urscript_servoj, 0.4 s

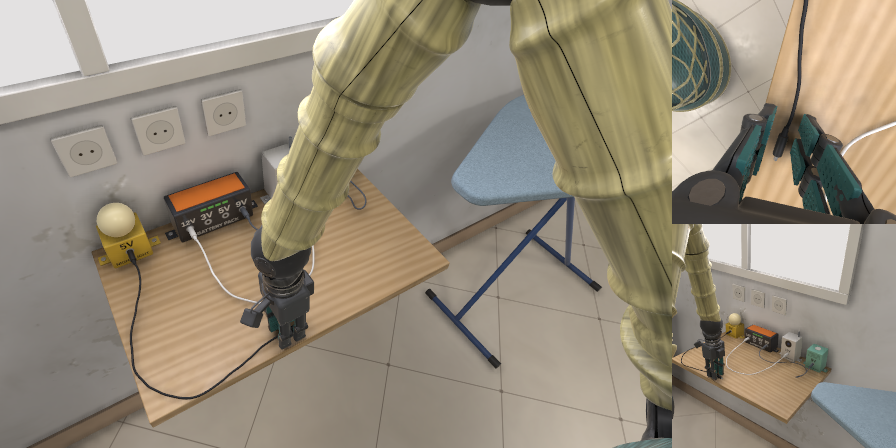R joints 142 -6 6 123 1 -18 118, 601 -142 24, 0 -1 -100, 94 -34 0, 28. Torso joints 508. Camera 314 155 752, 38 -57 -73, -80 -60 6
servoj([2.4791, -0.1121, 0.1118, 2.1518, 0.0234, -0.3214, 2.0527])
rq_move(190)
set_torso([0.508])

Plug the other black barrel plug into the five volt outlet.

servoj([2.4627, -0.1143, 0.1088, 2.1500, 0.0274, -0.3076, 2.0523])
